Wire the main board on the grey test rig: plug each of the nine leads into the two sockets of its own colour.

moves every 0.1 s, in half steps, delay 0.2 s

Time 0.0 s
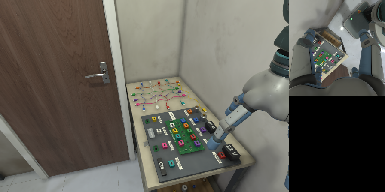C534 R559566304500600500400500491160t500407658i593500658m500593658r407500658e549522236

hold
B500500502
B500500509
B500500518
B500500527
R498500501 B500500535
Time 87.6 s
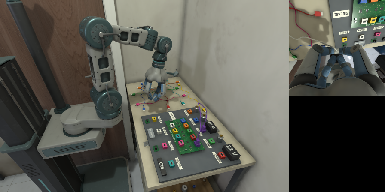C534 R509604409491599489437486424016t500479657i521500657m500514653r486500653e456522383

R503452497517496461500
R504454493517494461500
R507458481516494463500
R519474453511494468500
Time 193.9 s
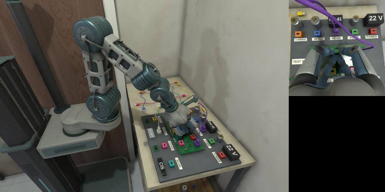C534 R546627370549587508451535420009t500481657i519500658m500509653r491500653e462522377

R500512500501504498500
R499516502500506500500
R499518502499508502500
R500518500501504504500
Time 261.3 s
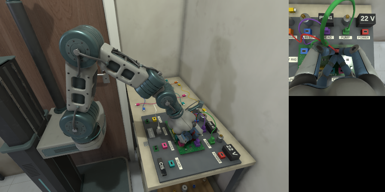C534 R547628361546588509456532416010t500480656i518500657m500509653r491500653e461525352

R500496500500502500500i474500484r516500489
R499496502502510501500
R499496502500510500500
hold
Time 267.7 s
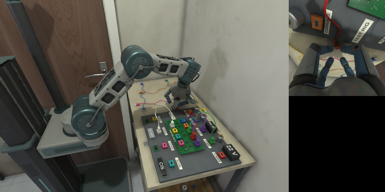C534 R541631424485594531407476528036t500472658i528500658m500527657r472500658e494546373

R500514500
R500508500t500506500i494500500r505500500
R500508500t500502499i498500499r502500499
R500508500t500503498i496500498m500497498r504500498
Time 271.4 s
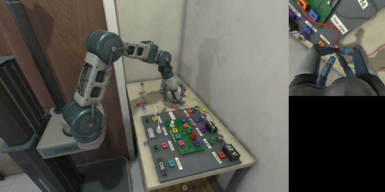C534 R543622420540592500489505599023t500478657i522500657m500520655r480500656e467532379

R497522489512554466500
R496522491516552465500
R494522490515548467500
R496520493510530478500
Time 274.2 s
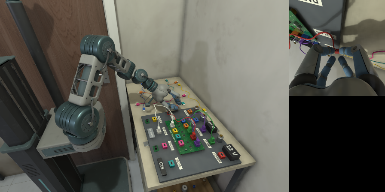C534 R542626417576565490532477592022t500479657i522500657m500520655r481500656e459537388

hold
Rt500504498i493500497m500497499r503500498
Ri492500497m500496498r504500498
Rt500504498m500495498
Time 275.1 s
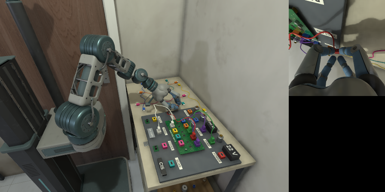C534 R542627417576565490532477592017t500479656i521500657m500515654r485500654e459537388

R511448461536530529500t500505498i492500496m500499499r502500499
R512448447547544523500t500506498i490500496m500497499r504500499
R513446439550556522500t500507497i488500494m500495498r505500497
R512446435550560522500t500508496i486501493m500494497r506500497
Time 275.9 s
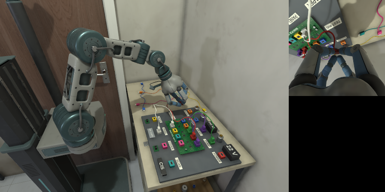C534 R546607397544590498586458530012t500480656i520500656m500511652r490500652e457528365

R505452435534570526500i483501492r505500497
R507458438531572523500
R511472430529574514500
R510484426526576503500
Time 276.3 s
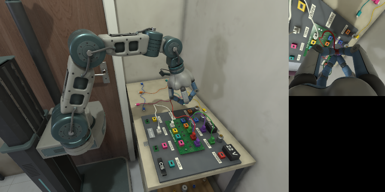C534 R547598386529596503594472481011t500480656i520500656m500511651r490500651e461529359

R513496423526576497500
R515502423527576493500
R515506423527576493500
R514504425529576492500
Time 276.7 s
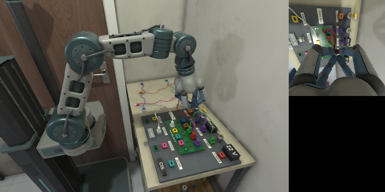C534 R549595370528596506570484430011t500480656i520500656m500511651r490500651e460529352

R516504428531576492500e486510467
R516504428533576493500
R517508430535574493500
R520518435535570493500
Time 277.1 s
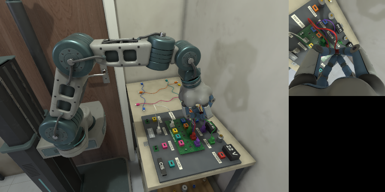C534 R554596353538592509514503401011t500480656i520500656m500511651r490500651e457530345

R526550449531560494500
R533584463524548496500
R535598479519536497500
R531596484516530496500i483501491
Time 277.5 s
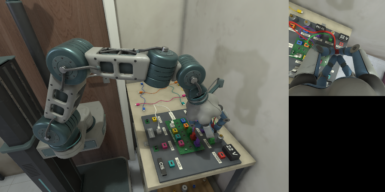C534 R560606342545589510471525408011t500480656i520500656m500511651r490500651e460533340

R527580487513524497500
R521564491511518499500e527530491
R514538495505510497500
hold
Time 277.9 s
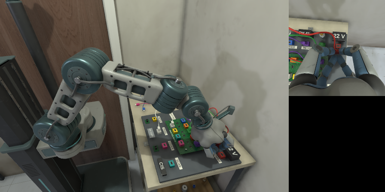C534 R565621339548587511457534417011t500480656i520500656m500511651r490500651e468539338

Rt500508497i486501493m500497499r502500499
R499500502500500500500t500504499i492501496m500503502r497500502
Rt500503499i494501497m500505502r495500502
Ri493501497r496500502
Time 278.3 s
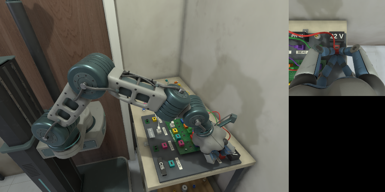C534 R566625339549586511454536418012t500480656i520500656m500511652r490500652e468540338

Ri493501497
Ri492502497
Ri492502496
R506500502i492502496
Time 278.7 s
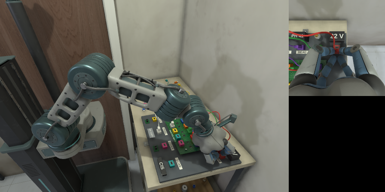C534 R566625339549586511454536419017t500479656i521500657m500516654r485500654e468540338

R517504505i492502497
R524508504i493502497
R524510504i493502497
R516508502501502498500i492502497
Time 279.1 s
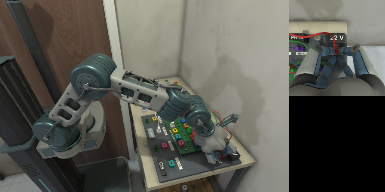C534 R570626339549587511454536419017t500479656i521500657m500516654r485500654e471541338

R510508503i492502497
R502508501i492502497
R500508500i492502497
R500506500i492502496
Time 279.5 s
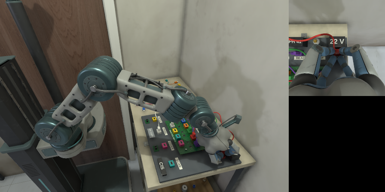C534 R571628340550586511454536419017t500479656i521500657m500516654r485500654e473543339

R500506500i492502496
R500508500i492502496
R500508500i493502497
R498508499t500505498i491502496m500498499r502500499
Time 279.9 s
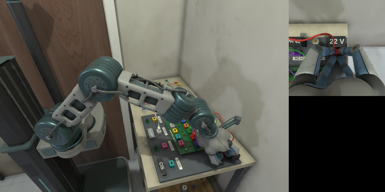C534 R572628340550586511454537419017t500479656i521500657m500516654r485500654e473543339

Rt500507497i489502494m500496498r504500498
Rt500508497i487502494m500494498r505500497
Rt500509496i485502493m500493497r506500497
Rt500510496i483502492m500493497r506500497
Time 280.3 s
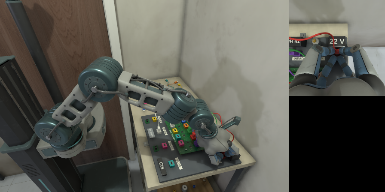C534 R572629340550586511454537419014t500480656i520500656m500513652r488500653e473543339

Rt500512494i480502490m500492495r508500495
R496504499t500513494i479502489m500491495r509500495
R494504498501502502500i479502488m500491494r509500494
R492504498501504502500i479502489m500491495
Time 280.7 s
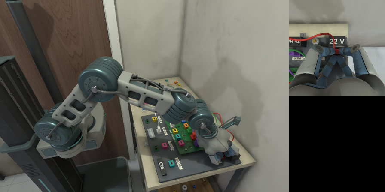C534 R572629340550586511454537419011t500480656i520500656m500510651r490500651e473543339

R492504498499504502500i479502489
R492504498499504502500i479502489
R492506498i479502489
Ri479502489
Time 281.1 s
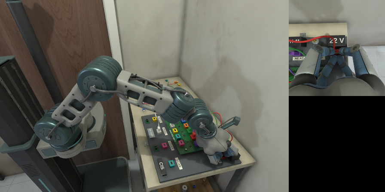C534 R571628340550586510452537420010t500481656i520500656m500510651r490500651e472542339

Ri479502488
Ri479502488
Ri479502488
Ri479502489
Ri479502489
Ri479502489
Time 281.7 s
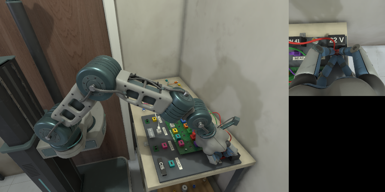C534 R570628340551586510452537420010t500481656i520500656m500510651r490500651e472542339

R494508498499502502500i479502489
R493508496499504502500i479502488
R490508497499506502500i479502488
R492508500501510502500i479502488
R494510500i479502489
R498508501499498502500i479502489
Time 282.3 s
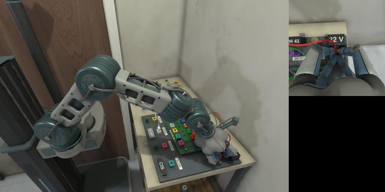C534 R569629340551586508449537423010t500480656i520500656m500510651r490500651e471542339

R498508499499492502500i479502489
R499510498499488502500i479502489
Ri480502489
R498510499499502504500i480502489
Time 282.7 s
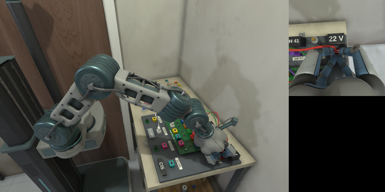C534 R569629339551585509451537421010t500480656i520500656m500510651r490500651e471542339

R498510501501508504500i480502489
Ri480502489
Ri480502489
Ri480502489
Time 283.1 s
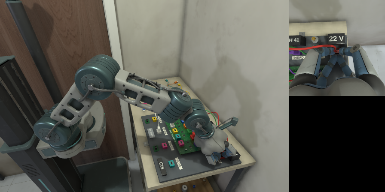C534 R569629340551586509450537422010t500481656i520500656m500510651r490500651e471542339

R498510499i480503489
R499510498499498502500i480503489
R501510496499492502500i480503489
R502510494499482504500i480503489
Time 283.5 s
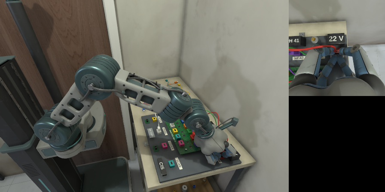C534 R569629340551585509451537421010t500480656i520500656m500510651r490500651e471542339

R502512494499474504500t501513493i480503489
R501512496499474502500i480503489
R498512501501494502500i480503490
R498512506501516502500i481503490
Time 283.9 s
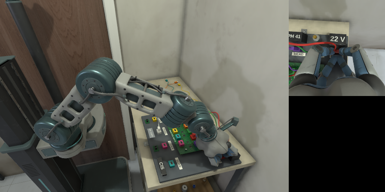C534 R570629339549586516464537414011t500480656i519500655m500510651r490500651e473544336

R498512506499528502500i481503490e494498521
R499512504499526504500i480503490
R498512499499506504500i480503490
R500512500501486502500i480503490
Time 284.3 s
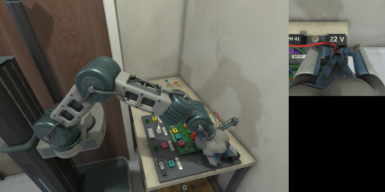C534 R570629339551585509452537421010t500480655i519500656m500510651r490500651e472543339

R499512498501484502500i480503489
R498512499i480503489
Ri480503489
Ri480503490
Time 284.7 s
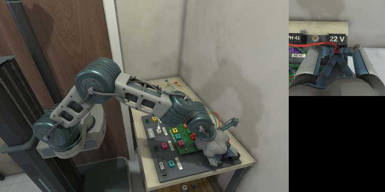C534 R570629339550585513458537417010t500481655i519500656m500510651r490500651e472543337

Ri480503490
R499512502t500517492i474502485m500486491r514500491
R501514502t500518491i473502484m500484490r516500490
R501516502i472502483m500484489
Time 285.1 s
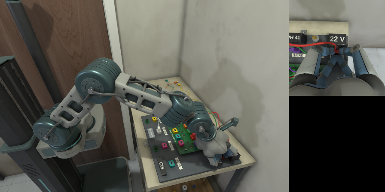C534 R570629339550585513458537418010t500481655i519500656m500510651r491500651e472543337

R499520502i472502484
R499520502i472502484
R498522501i472502484
Ri472502484
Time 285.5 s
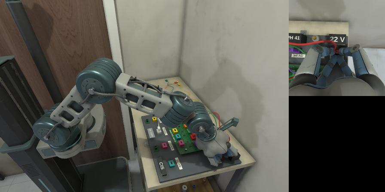C534 R570629339551585513458538417009t500481655i519500656m500509651r491500651e473544337

Ri473502484
Ri473503484
Ri473503484
Ri472503484
R499522502t501521488i468502479m500480486r520500486
Rt501525485i462502473m500475480r525500480
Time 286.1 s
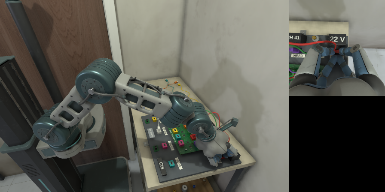C534 R570630339551585513458538417009t500481655i519500656m500509651r491500651e472544337

R499526502t500526484i461500471m500474479r526500479
R499528502
hold
R499522502
